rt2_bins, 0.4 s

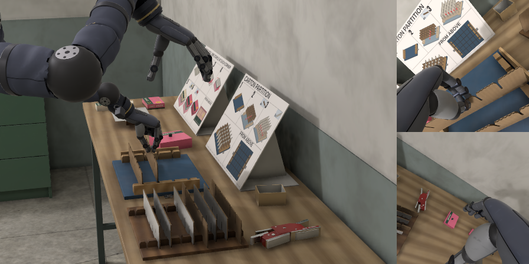R 558 -69 463, 0 0 -100, 100 0 0, 96, tips 15 -12 123, 21 106 124, 4 106 125, -13 107 122, -28 104 102. L 487 495 100, 9 10 -99, -98 -18 -11, 0, tips 15 -40 125, 23 -52 126, 6 -53 125, -10 -42 56, -22 -42 51. Base. Camera 509 -1454 789, 6 95 -31, 100 -7 -1

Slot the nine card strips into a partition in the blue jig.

0 128 128 128 128 128 128 0 128 128 128 128 128 128 128 128 128 128 128 128 128 128 128 129 124 115 128 128 128 255 128 128 128 128 128 128 128 128 128 128 128 128 128 128 128 128 128 128
